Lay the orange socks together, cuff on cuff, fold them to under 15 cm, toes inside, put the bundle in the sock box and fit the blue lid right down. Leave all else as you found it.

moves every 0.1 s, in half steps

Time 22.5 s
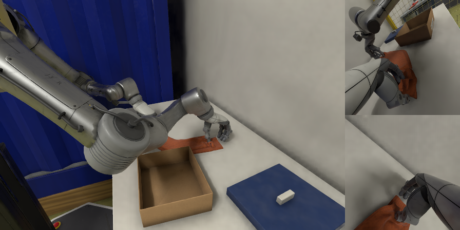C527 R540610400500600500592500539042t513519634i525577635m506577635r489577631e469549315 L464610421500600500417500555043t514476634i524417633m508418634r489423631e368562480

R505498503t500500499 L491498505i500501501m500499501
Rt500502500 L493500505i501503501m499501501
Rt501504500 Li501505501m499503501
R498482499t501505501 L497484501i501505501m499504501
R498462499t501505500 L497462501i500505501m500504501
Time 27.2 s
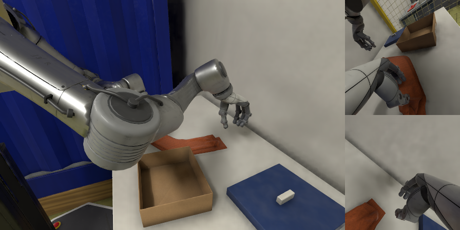C527 R552584385500600500592500539035t514525634i525575635m506576635r489577631e477534302 L472606414499600500419499558036t514476634i524424635m507423636r489422631e379559477

R530482408t500501500i500499500m500498500 L502528496
R530486408498502499500t500505499i500497499 L497526501t500499500i500502500m500502500r500502500
R531488406t499497501i500502500 L498518499t501496500i500505500m500505500r500505500
R531488406500504500500 L500506496m500505500r500505500
R532490404i500502501 L500506496t501496500i500505500m500505500r500505500
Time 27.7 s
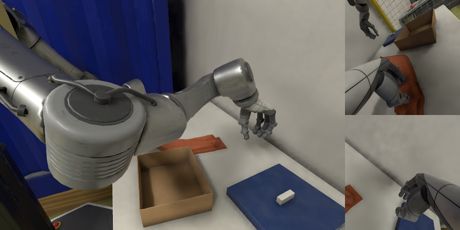C527 R560581362501600500593500538029t515529634i525573635m506575635r489576631e474527287 L473610413501600500419501559032t515474634i524427635m507426635r489426632e379561474

R531490410 L501506498t501496500i500505500m500505500r500505500
R525490427500502500500e498470472 L501506498i501504500m500504500r500505500
R518490446 L499506497t501496500i500505500m500504500r500505500
R508492470 L500506496t501496500i500504500m500504500r500506500
L500506496t501495500i500504500m500504500r500506500
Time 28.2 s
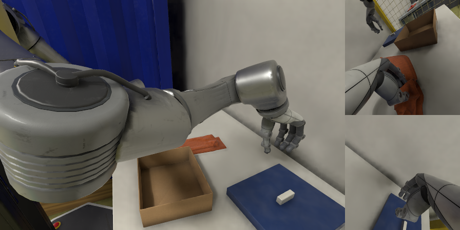C527 R567579343500600501593500536032t515527634i525575636m506574635r489576631e473520280 L474610412501600500419501559019t515469634i524435635m507435635r489435632e380561473

L500506496t501495500i500504500m500504500r500506500
L501506498t501495500i500504500m500504500r500506500
L501506498t501495500i500504500m500504501r500506500
L500506496t501495500i500504500m500504501r500506500
L500506496t501494500i500504501m500504501r500506500
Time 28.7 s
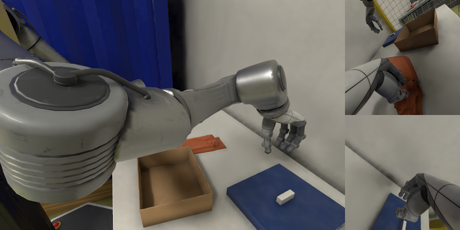C527 R567579343500600500593500536032t515527634i525575636m506574635r489576631e473520280 L476610410500600500419500559007t516465635i524442635m506441635r489444632e381561472

L500506496t501493499i500504500m500505500
Lt500497499i500505499m500505500
L499502497t501495499m500503500
L500474496t502481495i498508497m500503498
L504442491500498500500t504467488i497514494m499506496
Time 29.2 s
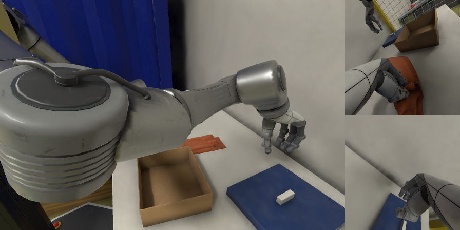C527 R567579343500600500593500535032t515527634i525575636m506574635r489576631e473520280 L476609409500600500419500559003t516464635i525446635m507445636r489448632e382560472

L514416485500488500500t505459481i495521490m499510494
L519410476500478500500t505461481m499512494
L519424476500474500500t505461481
L515448478500476500500t505461481
L510474489500484500500t505461481i494523489m499513493
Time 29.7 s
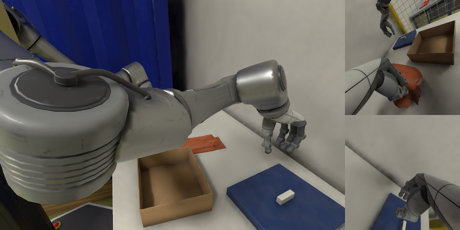C527 R567579342500600500593500535032t515527634i525575636m506574635r489576631e473520280 L481590404500600500410500544000t517461635i525445636m507444636r489448632e389558467

L501490498t505461481
Lt505461481
Lt505460481
Lt505460481
Lt505460481
Lt505460480m496514493
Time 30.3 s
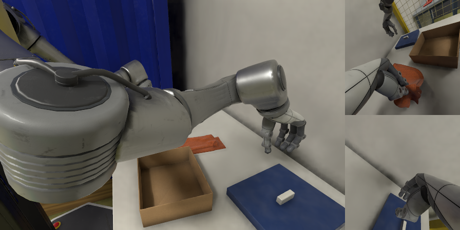C527 R567579343500600500593500536032t515527634i525575636m506574635r489576631e473520280 L482589404500600500409500541000t517461635i525445636m510444636r489448632e390558466

Lt505460480
L504498496500496500500t505460480
L519494485500486500500t505460481
L531490473500476500500t505460481
L542490465501468498500t505460481
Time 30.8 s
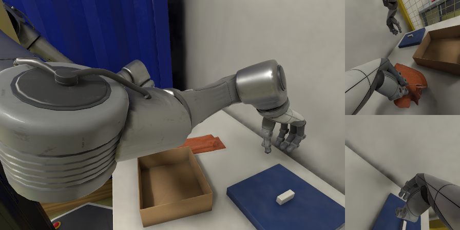C527 R567579343500600500593500535032t515527634i525575636m506574635r489576631e473520280 L487588400499600500405500530000t517461635i525445636m510444636r489448632e393559460

L548490461501462498500t505460481e540490428
L552490463501460498500t505460480e550474440
L553496470501462498500t505460480i493523488e559460458
L555504483501462498500t505460480e560452469
L559512493501460498500t505460480e561446472
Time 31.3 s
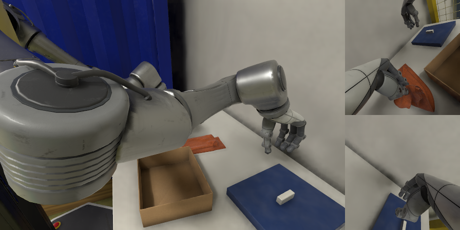C527 R567579343500600500593500535032t515527634i525575636m506574635r489576631e473520280 L502588393499600500400499495000t517461635i526445636m510444637r489448632e406552447

L562518501501460498500t505460480e558442468
L562524506501462498500t505460480i492523489e554440462
L556528508499466497500t505460480e548442457
L546534507499474497500t505460480m496515492e539450457
L530542506499484497500t506459480e529460463
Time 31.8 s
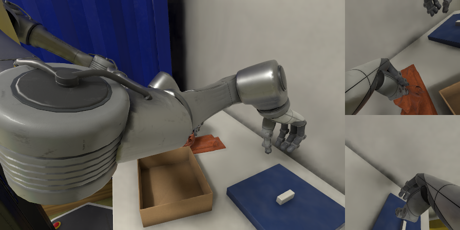C527 R567579343500600500593500535032t515527634i525575636m506574635r489576631e473520280 L517597393499600500406499467000t517461635i526446636m505445636r489448632e419537437

L517548506501492498500t506459480e520472468
L511548505t505459480e511482468
L506540505499498497500t505463482i493520490m502511494r500498500e508488470
L501518503t502479491i497505498m503500498r500493501e506490483
Lt499501498i499490500m503489500r500480503e505492494
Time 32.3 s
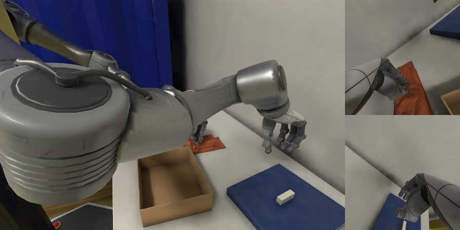C527 R568579343500600500593500535032t515527634i525575636m506574635r489576631e473520280 L519607394500600500407500464000t517458634i526442637m504444635r489446632e422533432

Lt498511500i499490499m503482502r500480501
Lt498515500i499487498m502485499r500488499
Li499488499m502491499r500495498
Lt499504500i500494500m501497499
Lt500500501m500500501
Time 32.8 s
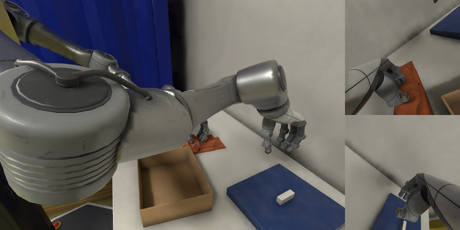C527 R567579343500600500593500536032t515527634i525575636m506574635r489576631e473520280 L519607394500600500407500464028t515471634i525427635m507427635r489428631e422532433

hold
Lt500499500m500501500
Le505488494
hold
hold
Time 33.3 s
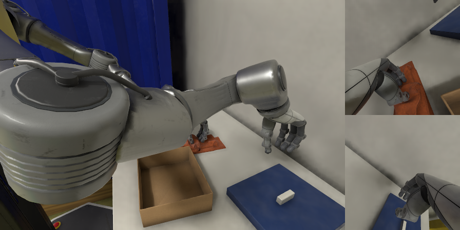C527 R567579343500600500593500536032t515527634i525575636m506574635r489576631e473520280 L519607394500600500407500464026t515470634i525428635m507429635r489428631e423531433

hold
L497482501e512482504
L497456501e524456523
L496432509500504500500e534434544
L497418525500508500500e532420561
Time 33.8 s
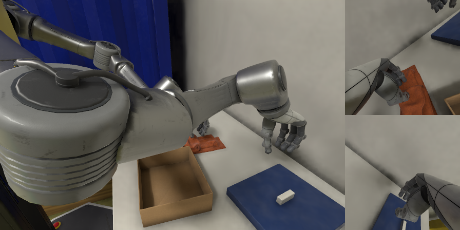C527 R568579343500600500593500536032t515527634i525575636m506574635r489576631e473520280 L519597395501600500406501466026t515470634i525428635m507428635r489428631e427523440

L499424547499516502500e522430573
L504444569499526502500e504454582
R490498511 L506462583499534502500e488476588
R480502532498504499500 L505470589499536502500
R466506555498506499500 L503472589499536502500
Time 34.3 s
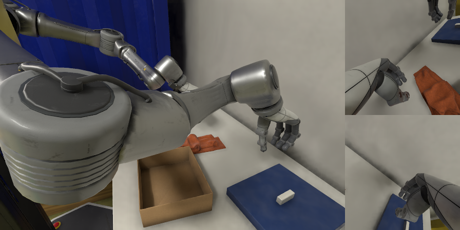C527 R565580347500600500594500534032t515527634i525575636m506574635r489576631e473522281 L521585414500600500400500491026t515470634i525428635m507428635r489428631e427511463

R455506574500508500500 L506470588500536500500
R448508583500510500500 L506470588500536500500
R446510587500510500500 L506470588500536500500e489454550
R446510587500508500500 L506472588498534499500e493450541
R446510587500508500500 L507472586497534501500e495450529
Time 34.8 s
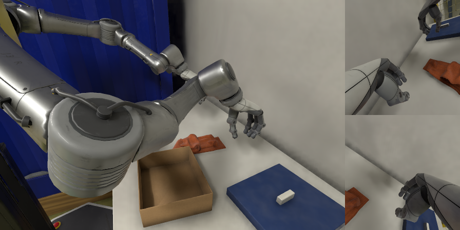C527 R552583369500600500597500526032t515527634i525575636m506574635r489576631e472532290 L523578437500600500403500524026t515470634i525428635m507428635r489428631e422500479

R448512588500510500500 L505474576499530502500e499460515
R449514589500508500500 L503476557500522500500e498474508
R452524583500506500500 L499486538500514500500e499492502
R458538580500506500500 L498490517500508500500e503498495
R468546569
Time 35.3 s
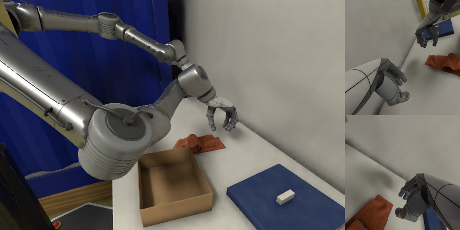C527 R540590391500600500598500519032t515527634i525575636m506574635r489576631e472542305 L524575448500600500408500539026t515470634i525428635m507428635r489428631e421493483

R475548555
R485536535
R491518518
L494498499
hold
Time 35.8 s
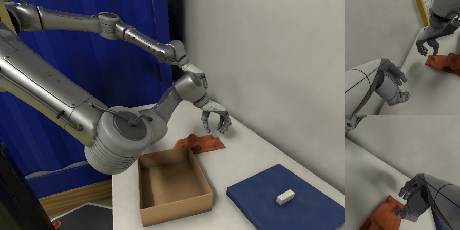C527 R538597397500600500598500519032t515527634i525575636m506574635r489576631e470547313 L524575448500600500408500539026t515470634i525428635m507428635r489428631e422493483

hold
hold
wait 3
R487522500
R479544503
R479550503e487518509 L493498501
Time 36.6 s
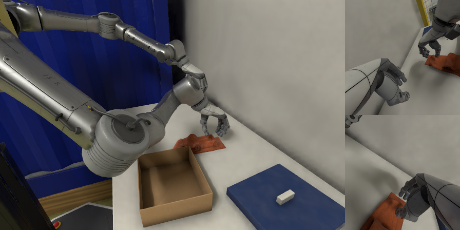C527 R536602397500600500598500519032t515527634i525575636m506574635r489576631e468549313 L524575448500600500408500539026t515470634i525428635m507428635r489428631e422493483

R487540503
R493534501
R496530500t500502500i500498500m500499500r500499500
R496518500t501505500i500494500m500495500r500496500
R494506499
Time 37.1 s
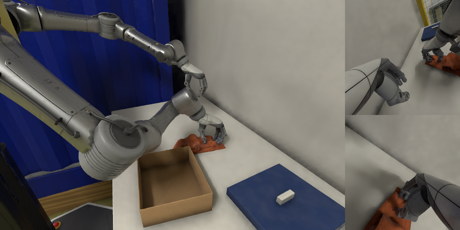C527 R535610397500600500598500519028t515529634i525573636m506573635r489574631e466552314 L524575448500600500408500539026t515470634i525428635m507428635r489428631e421493483

R492502498t501504500i500494500m500496500r500496500
R492502498t501504500i500494500m500496500r500496500
Ri500494499m500496500r500496500
R494502499t501504500i500494499m500496500r500496500
R492502498t501504500i500494500m500496500r500496500
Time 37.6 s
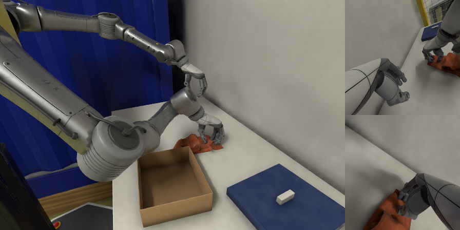C527 R533610397500600500598500519015t516533634i525564635m506566635r489568631e465552314 L524575448500600500408500539026t515470634i525428635m507428635r489428631e421493483

R492502498t501505500m500496500r500496500
R494502499t501505500i500495500m500496500r500496500
R493502501t501505500i500493499m500496500r500496500
R491504500t501506500i500493499m500495500r500496500
Rt501507500i499493499m500495500r500496500
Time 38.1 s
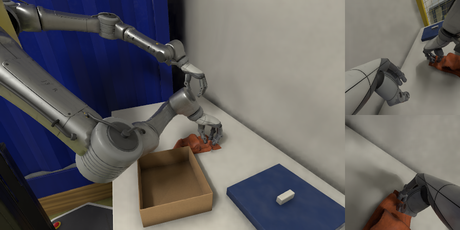C527 R533610397501600500598499519007t516537635i526559636m507562635r489562631e465553313 L524575448500600500408500539026t515470634i525428635m507428635r489428631e421493483

R494504499t501503500i499494499m500495500r500496500
R494500499t500502499i499497499m500493499r500495500
R486478497m500495499r500495500
R477452497t502519494i497490496m499495497r500494500
R465432494t504534487i496484493m499493495e510484480
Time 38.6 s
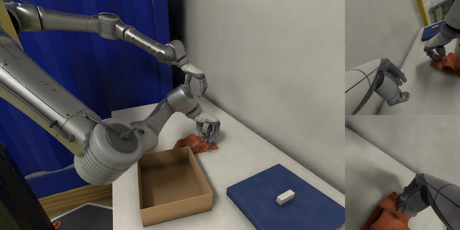C527 R530606397500600500598500519003t516536636i524554635m507557636r489554631e465552311 L524575448500600500408500539026t515470634i525428635m507428635r489428631e421493483

R453426490t506544480i495479490m499490494r500497500e509484478
R446438491t506543480e503490479
R450454493t506542480
R469474496t506541480
Rt506541480i494477489 L497498501
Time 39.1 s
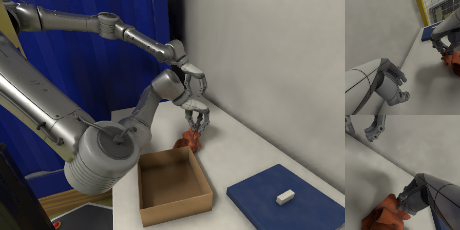C527 R519592394501600500598499519002t516539635i525555636m506558636r489552632e465550305 L524575448500600500408500539026t515470634i525428635m507428635r489428631e421493483

Rt506541480
R497498501499500502500t506541480
Rt506541480
Rt506541480m500488494
R497496501t506541480
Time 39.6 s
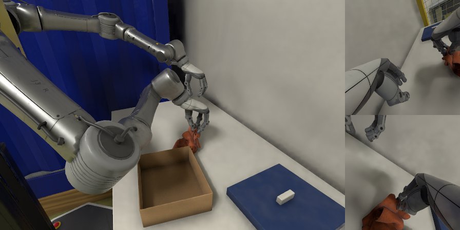C527 R519592394500600500598500519002t517539635i526555636m507558636r489552632e465550305 L524575448500600500408500539026t515470634i525428635m507428635r489428631e421493483

Rt506541480
Rt506541480
Rt506541480
Rt506541480
Rt506541480
Rt506541480
R491496500t506541480
R470494497t506541480
R450494493t506541480
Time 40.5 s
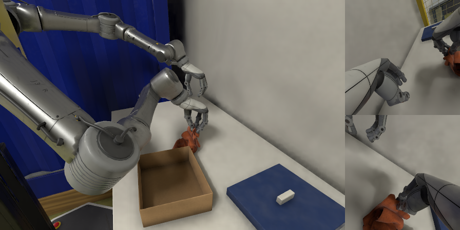C527 R517592394500600500598500519001t517539635i526555636m508558636r489552632e464551305 L524575448500600500408500539026t515470634i525428635m507428635r489428631e421493483

R436508489t506541480
R436522489t506541480
R446532491t506541480
R462536495t506541480
R472540497t506541480e484512496
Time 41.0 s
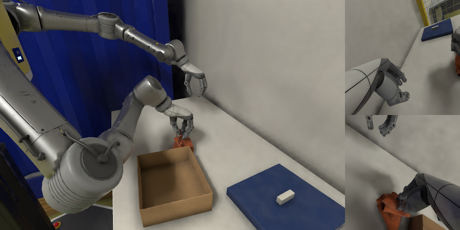C527 R503598391500600500598500519001t517539635i526555636m508558636r489552632e456556301 L524575448500600500408500539026t515470634i525428635m507428635r489428631e421493483

R481536497t505540480m498489494
R486522497t503528488i497489495m498495496r500506500
R487506498t500505496i499505499m499507499r500511500
R489500499t498490499i499515500m499513500r500523502
R491498500t498487499i499517500m500513500r500517500
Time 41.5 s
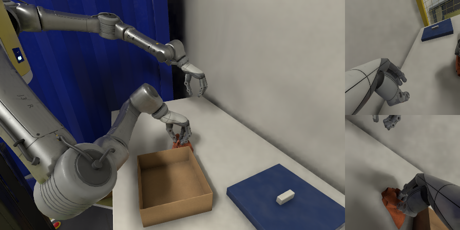C527 R500603391500600500598500519009t517539633i525563636m507565635r489564632e454558299 L524575448500600500408500539026t515470634i525428635m507428635r489428631e421493483

R491498500t498486500i499514498m500511500
R491498500t499495500i499509498m500507500r500502499
R491500500
R492500498t500502501r500499500
R494498499m500500501
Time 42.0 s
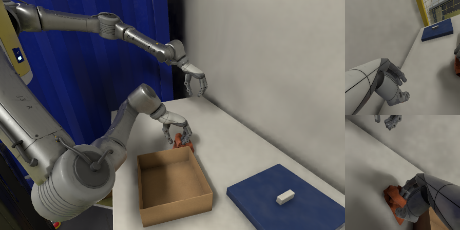C527 R498603390500600500598500519033t515528634i524577634m506576635r489574632e453558299 L524575448500600500408500539026t515470634i525428635m507428635r489428631e421493483

R496490500t500501500i500499501m500499500
R497462501i500498501
R497436501500498500500i500497501m500498500
R499432502500488500500i500497500m500498500e530472493
R501444503500476500500t499496500i501502500m500502500r500505500e534462481
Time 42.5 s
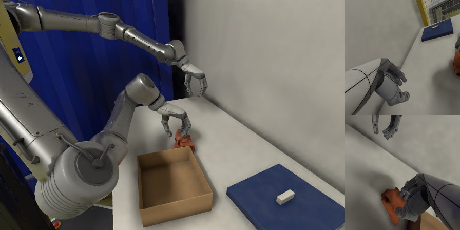C527 R498593391500600500597500522030t515529634i524574635m506574635r489573631e456555298 L524575448500600500408500539026t515470634i525428635m507428635r489428631e421493483

R504468502500468500500t499492500i501506500m500506500r500508500
R504488502500464500500t498490500i500509500m500510500r500510500
R502498501500462500500t498489500i500510500m500511500r500511500
R502498501500460500500t498489500i500511500m500511500r500511500
R502498501500460500500t498489500i500511500m500510500r500511500
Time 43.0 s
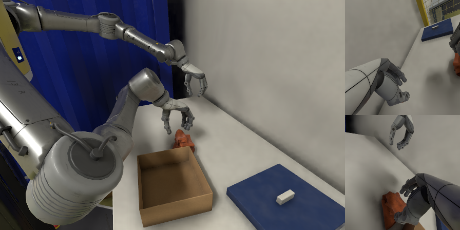C527 R499589391500600499585500553057t513515634i525587635m506588635r489588632e462546290 L524575448500600500408500539026t515470634i525428635m507428635r489428631e421493483

R504500502502462501500t498489499i500511500m500510500r500511500
R504500502502462501500t498489499i500510500m500511500r500510500
R502498501500462500500t498489500i500510500m500511500r500510500
R502498501500460500500t498489500i500510500m500511500r500510500
R502500501502460501500t498490500i500511500m500511500r500510500
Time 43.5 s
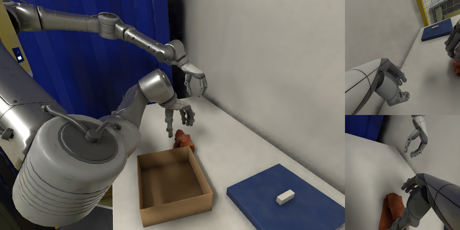C527 R501589391500600499561500579093t510496634i525605635m506605635r489605632e467536285 L524575448500600500408500539026t515470634i525428635m507428635r489428631e421493483

R504498502502462501500t499493499i500507500r500508499e529450492
R502498501502462501500i500503500
R504498502502462501500r500502500
R504500502500462500500
R504498502500462500500
